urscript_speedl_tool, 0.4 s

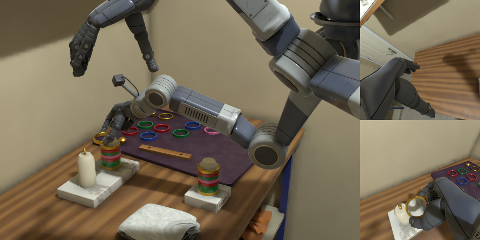R -213 541 1145, -59 79 -16, -27 0 96, 36, tips 15 12 124, 15 81 125, 6 45 65, -10 42 58, -22 41 52. L -105 213 718, 0 100 0, 100 0 1, 96, tips 15 12 123, 21 -106 124, 4 -106 125, -13 -107 122, -28 -104 102. Base. Camera 721, 0 40 92, 100 1 0

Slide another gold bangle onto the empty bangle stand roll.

speedl(in_tool([0.004, -0.005, 0.004, 0.00, 0.00, 0.00]), a=5) # right
rq_move(199) # right
set_thumb([0.000, 0.000, 0.000]) # right
set_index([0.000, 0.000, 0.000]) # right
set_middle([0.000, 0.000, 0.000]) # right
set_ring([0.000, 0.000, 0.000]) # right
set_little([0.000, 0.000, 0.000]) # right
speedl(in_tool([0.001, 0.000, 0.000, 0.00, 0.00, 0.00]), a=5) # left
rq_move(0) # left
set_thumb([0.000, 0.000, 0.000]) # left
set_index([0.000, 0.000, 0.000]) # left
set_middle([0.000, 0.000, 0.000]) # left
set_ring([0.000, 0.000, 0.000]) # left
set_little([0.000, 0.000, 0.000]) # left
set_base([0.000, 0.000, 0.000])
